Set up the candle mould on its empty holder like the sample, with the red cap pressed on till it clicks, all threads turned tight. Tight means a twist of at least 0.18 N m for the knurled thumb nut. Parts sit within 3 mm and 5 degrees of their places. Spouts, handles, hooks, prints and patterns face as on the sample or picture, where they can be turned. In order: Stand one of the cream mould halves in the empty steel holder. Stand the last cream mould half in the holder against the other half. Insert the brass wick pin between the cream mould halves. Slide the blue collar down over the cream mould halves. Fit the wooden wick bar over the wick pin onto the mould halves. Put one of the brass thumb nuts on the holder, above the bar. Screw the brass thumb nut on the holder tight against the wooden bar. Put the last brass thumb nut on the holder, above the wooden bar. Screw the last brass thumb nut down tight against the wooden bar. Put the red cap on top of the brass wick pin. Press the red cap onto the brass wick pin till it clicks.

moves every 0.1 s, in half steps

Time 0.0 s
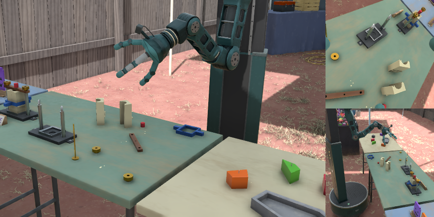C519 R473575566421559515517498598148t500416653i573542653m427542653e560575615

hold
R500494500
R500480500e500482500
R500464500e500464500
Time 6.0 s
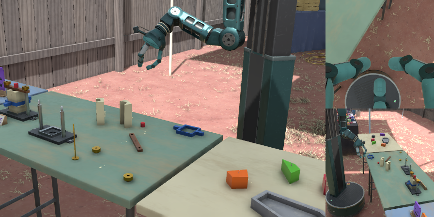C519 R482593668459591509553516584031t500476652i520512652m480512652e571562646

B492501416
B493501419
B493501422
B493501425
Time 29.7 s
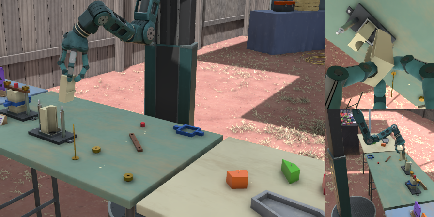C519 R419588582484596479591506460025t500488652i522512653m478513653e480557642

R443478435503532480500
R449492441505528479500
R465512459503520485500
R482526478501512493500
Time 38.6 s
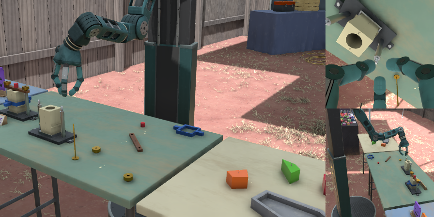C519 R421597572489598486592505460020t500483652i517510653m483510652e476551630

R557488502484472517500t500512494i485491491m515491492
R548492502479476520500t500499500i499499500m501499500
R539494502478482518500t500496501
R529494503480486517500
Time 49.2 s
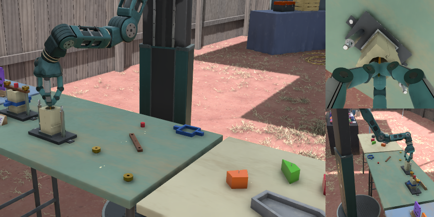C519 R404609576499600501592502462000t500493653i505503652m492505652e464551619

R500506500t499507496i491497495
R500506500t499507496i490497495
R500506500t499507496i490497495m510493494
R500506500t499507496i490497495m510493494
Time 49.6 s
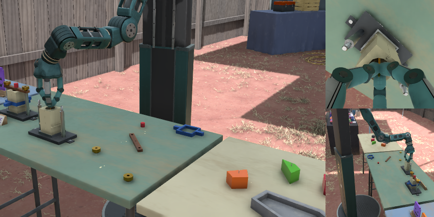C519 R404610576499600501592502462000t500493652i505503652m492505652e464551619

R500506500i490497495m510493494
Ri490497495m510493494
Ri490497495m510493494
Ri490497495m510493494
Ri490497495m510493494
Rt499505497i493498496m508495495
Rt500502499i498499499m503498499
Rt500499500i501500500m499500500
Rt500499500i501501500m499501500
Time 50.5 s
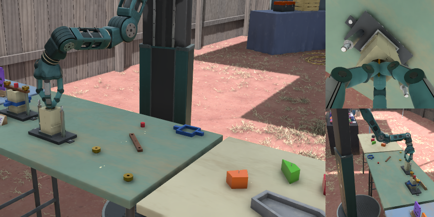C519 R404610576499600501592502462002t500491653i506504653m490506653e464551619

Rt500498500i502501500m498501500
Rt500498500i502501500m498501500
Rt500494500i506504500m495503500
Rt500494500i507504500
Rm498501500
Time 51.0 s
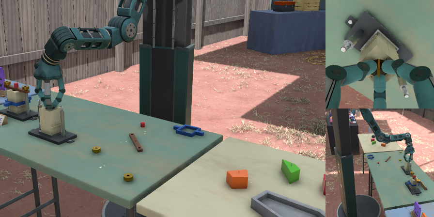C519 R404611576499600501592502462014t500485652i512507653m486508652e464551619

hold
hold
hold
R500490500
R500478500
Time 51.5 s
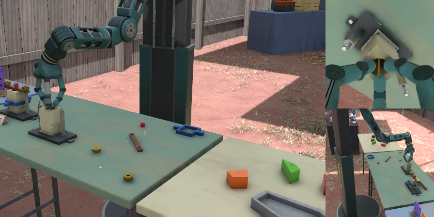C519 R404609576499600501592502462016t500484652i514508653m486508652e464551619

R500472500
R500474500
hold
R500496500
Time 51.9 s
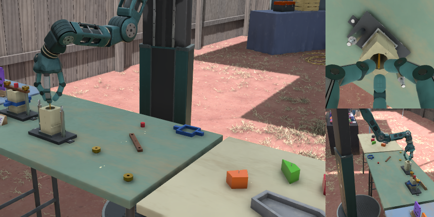C519 R404605576499600501592502462016t500484652i514508653m486508652e464551619

R500500500
hold
Rt500499500m499500500
Rt500490503i509505503m491505503
Rt500468506i528516506m472516506
Rt500448503i546527503m454527503
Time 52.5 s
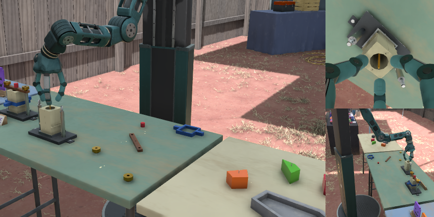C519 R404605576499600501592502462054t500463658i530517658m470517657e464551619

Rt500447497i549528497m451528497
Rt500464495i535520494m465520494
Rt500480495
hold
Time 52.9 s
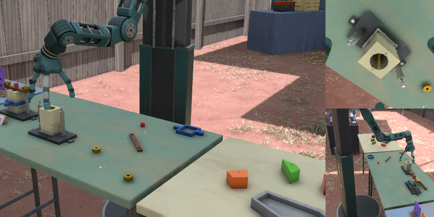C519 R404605576499600501592502462148t500417653i572541653m428541653e464551619

hold
Rt500499500
Rt500507500i498499499m503498499
Rt500515504m512493503
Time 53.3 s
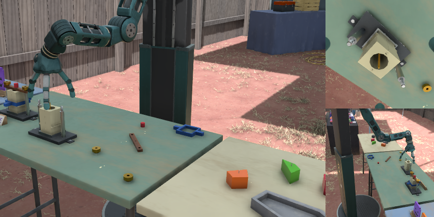C519 R404605576499600501592502462147t500419653i571541653m430541653e464551619

Rt500526506i497498499m522487505
Rt500527505i496498500m522487504
Rm522487502
Rt500512500m522487500
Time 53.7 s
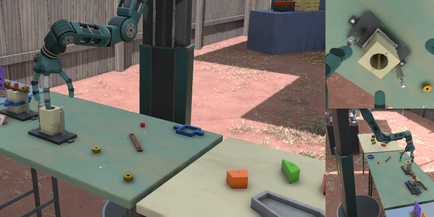C519 R404605576499600501592502462105t500447659i567539652m455526657e464551619

Rt500508499m522487498
Rt500508498m521488496
Rt500509497m516491496
Rt500510495
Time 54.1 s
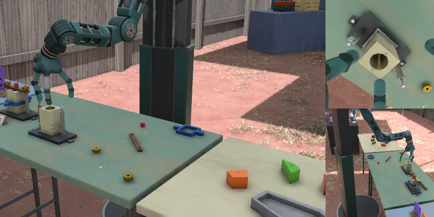C519 R404605576499600501592502462079t500458656i567539652m479512654e464551619

Rt500508496
hold
hold
R512484501496496502500
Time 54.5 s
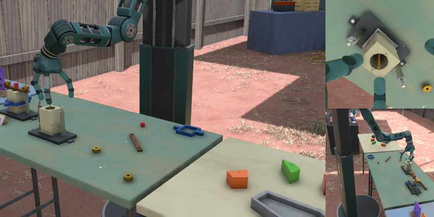C519 R404605576499600501592502462073t500465653i567539653m481511653e464551619

R528472501495490503500
R559476501489480508500
R588488499483470511500
R608500500482464514500
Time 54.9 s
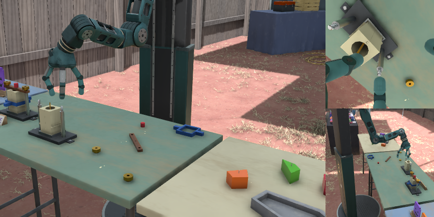C519 R418601576493599491597505477073t500465653i567539653m481511653e474557628

R617506500481460515500
R618512502482460514500
R616516503484460513500
R614518502486458512500
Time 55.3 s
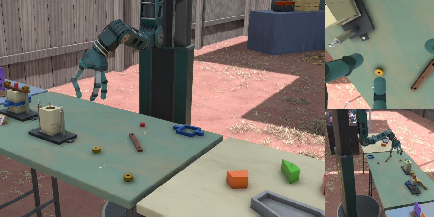C519 R442603575487596476599515505073t500465653i567539653m481511653e489562648

R614518502489458510500
R615520504493458508500
R615520504497458506500
R614522506500458504500
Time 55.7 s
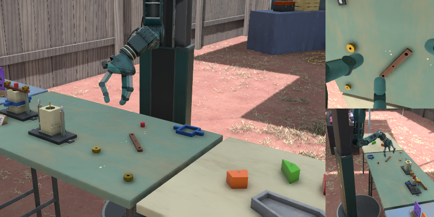C519 R466607576489594469592522533073t500465653i567539653m481511653e491561664

R614524506503456505500
R613524509506454503500
R614524511511454503500
R613526513513454502500
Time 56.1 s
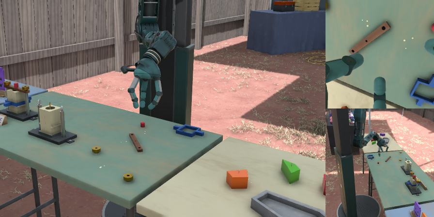C519 R489611578495596471575523562073t500465653i567539653m481511653e485560669

R613528513515454503500
R612528516520452503500
R610530517522450504500
R609532520524450503500
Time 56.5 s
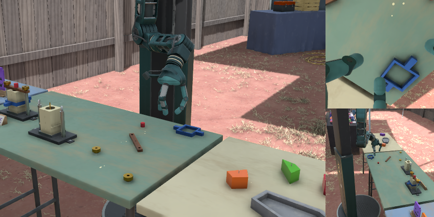C519 R512617582499599483549515586073t500465653i567539653m481511653e483561662

R608534521524452503500
R598536519522456502500
R580538515519462501500
R555540510514474502500
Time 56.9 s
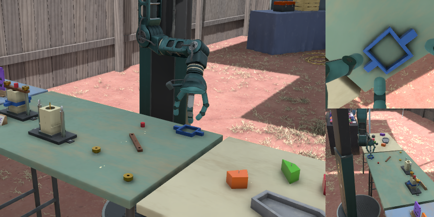C519 R531625587499600497521503598073t500465653i567539653m481511653e488562653

R532538506509484500500
R513524504
R503508501502498499500
hold
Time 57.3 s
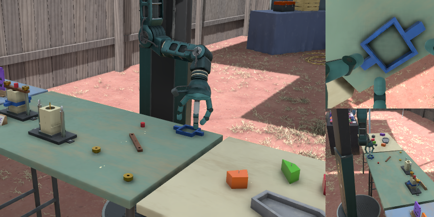C519 R534629587499600500516500599073t500465653i567539653m481511653e490562651

R500500500
R500502500
R500508500
R499516498
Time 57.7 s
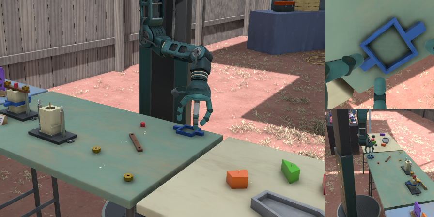C519 R534630587499600500517500599073t500465653i567539653m481511653e491562651

R499524498
R500528500
R500526500
R500520500
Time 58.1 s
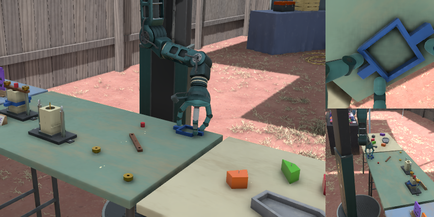C519 R534636587499600500517500599073t500465653i567539653m481511653e491562650

R500512500
hold
hold
Rm500500499
Ri492496500
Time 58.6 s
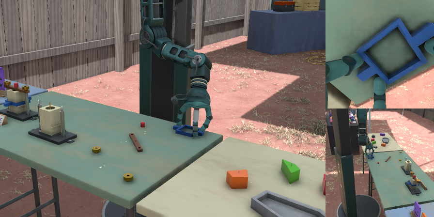C519 R534637587500600500517500599073t500465653i567539653m482511652e492562650

Ri490495501
Ri491495500
Ri492495500m500500501
Rt500501500i490494500m500500501
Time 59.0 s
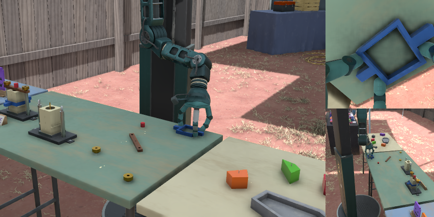C519 R534637587500600500517500599067t500465653i559534652m481511652e492562650

Ri488493500m500500501
Rt500502500i486492500
Ri484490500
Rt500503499i481489500
Rt500504499i479488500m502499499
hold
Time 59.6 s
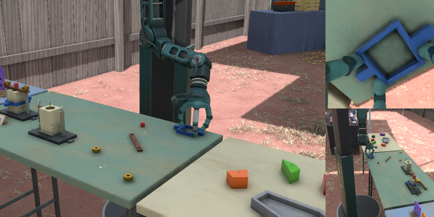C519 R534637587500600500517500599066t500465653i557533652m481511653e492562650

hold
R497482499500502500500
R487460498499504498500
R461446495495512498500
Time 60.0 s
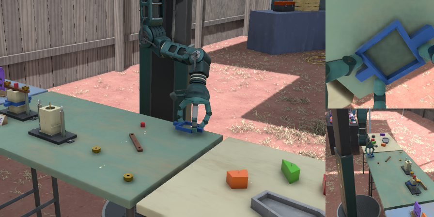C519 R532631587501600499519501598066t500465653i557533652m480511653e490562651

R433442492491522500500
R411444490488530499500
R399448487487536498500
R394456487487538500500
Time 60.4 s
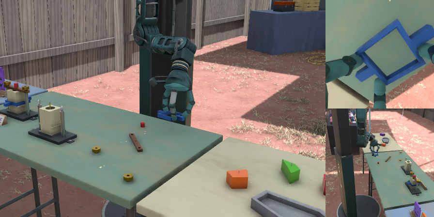C519 R513620584501600491540508591066t500465653i557533652m480511653e484561660

R396460486487536500500
R393462486488536499500
R391464485488538499500
R391466485491538500500
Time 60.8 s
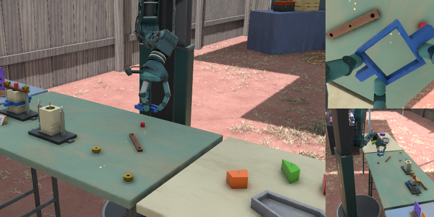C519 R491612581499598483563514576066t500465653i557533652m480511653e485560668

R391468485491538500500
R390470483494538501500
R390472483496538500500
R389474481497538499500
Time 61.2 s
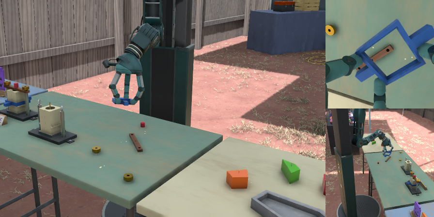C519 R468606578495598480581516556066t500465653i557533652m480511653e491560666

R387474482499540498500
R387476482503540496500
R387478482504538495500
R389482481506538495500
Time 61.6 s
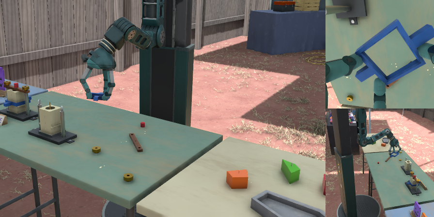C519 R445601575493598483594512532066t500465653i557533652m480511653e491562652

R391486482507538496500
R394490483509538495500
R394494483510538493500
R396500482510536493500
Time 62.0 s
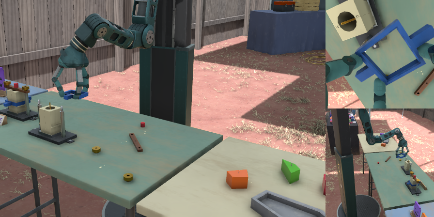C519 R423600572495599491600505506066t500465653i557533652m480511653e480559634

R400508482511536492500
R409518484512534494500
R420526485511530494500
R444534491507520496500
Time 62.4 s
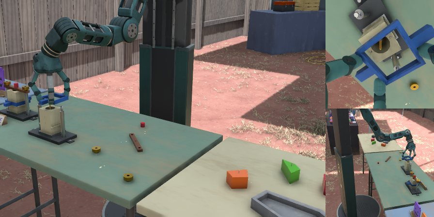C519 R404604569500600499599500483066t500465653i557533652m480511653e465551619

R468534494504512498500
R488524499
hold
hold
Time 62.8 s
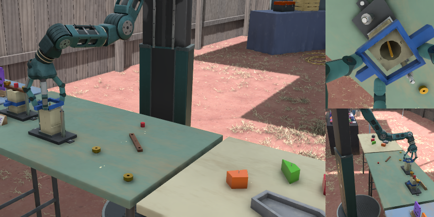C519 R402608568500600501598500480066t500465653i557533652m480511653e461548615

hold
R501504502498502501500
R500510504496502502500
R500512504496502502500
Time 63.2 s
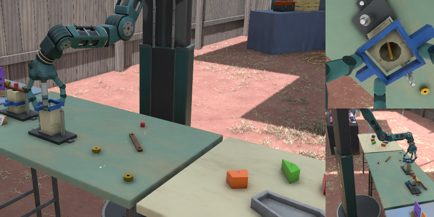C519 R402609569499600499598501479066t500465653i557533652m480511653e462549616

R501510502
R501510502
R500510500
R500506500
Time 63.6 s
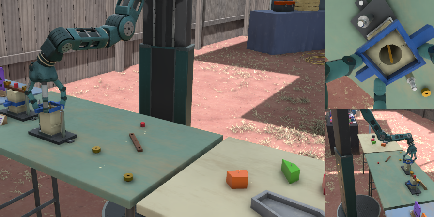C519 R402611569499600498598501479066t500465653i557533652m481511653e462549617

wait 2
Rt500487500i508505500m489506500
Rt500480499i509505500m489506499
Rt500477498i510506499m490506498
Rt500493499i505503499m495503499
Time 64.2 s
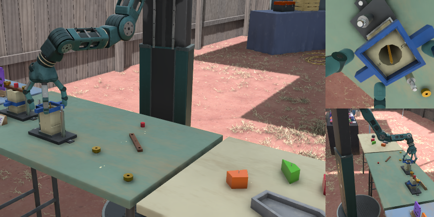C519 R402611569499600499598501479091t500447652i565537652m471516652e462549617

Rt500507500i499500500m500500501
Rt500513501m502499501
Rt500510501i497498501m503498501
hold
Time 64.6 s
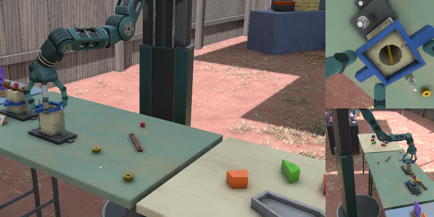C519 R402611569499600499598501479085t500455652i564537652m472516652e462549617

hold
hold
R500488500
R496478502500502500500
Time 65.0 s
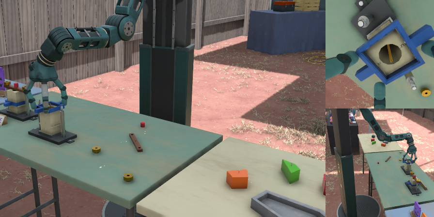C519 R402610569499600499598501478082t500457653i563536653m473516653e462549617

R489476508502508499500
R481484515502516499500
R474492520502520499500
R474500520502520499500
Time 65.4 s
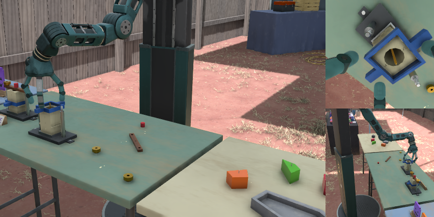C519 R398607572500600500595500468082t500457653i563536653m473516653e459548616

R482508514502514499500
R492512506
R499518503
R501526502
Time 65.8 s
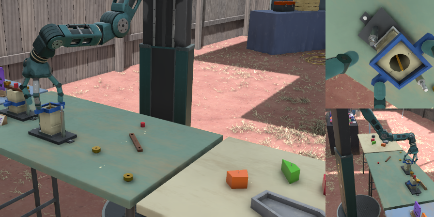C519 R396609573500600500593500464082t500457653i564537653m473516652e457546615

R501540502
R501550502
R501556502i498499500
R501554502
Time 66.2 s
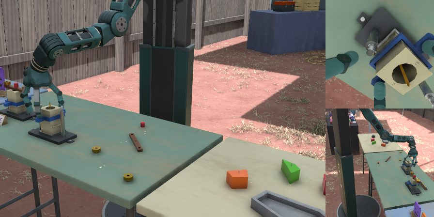C519 R396618573501600500593499463082t500457653i564537652m474515652e456545614

R501546502i497498500m499501501
R501538502
R501526502
Ri499499501
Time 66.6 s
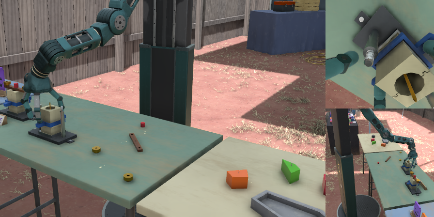C519 R396621573500600500593500464082t500457653i565537651m474515651e454544612

Ri497498503
Ri496497504m497502503
R502514504t500501496i495497500m490506497
R503498505t500506491i490494500m494503490
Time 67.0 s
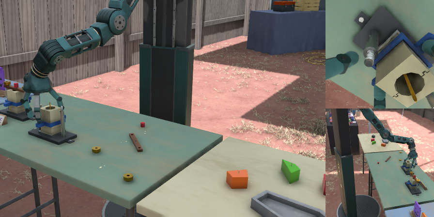C519 R396622573501600500593499463082t500458650i563537652m472516650e454544612

R504476503t500510486m498501485
R502442499499500503500t500511488i490494500m505497489
R510424497497500504500t500508493i490494500m502499494
R537426494489504510500i490494500m503498498
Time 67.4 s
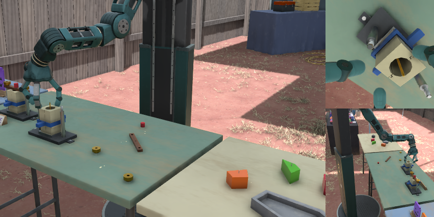C519 R397610573498600499593501463062t500470637i550529652m473515637e458547616

R568442487481508516500t500502501i497498500m504498498
R590466487474512520500t500503504i484491499m513492494
R600488484472514519500t500492506i498499500m501500500
R609506484472514515500t500495500i495497500
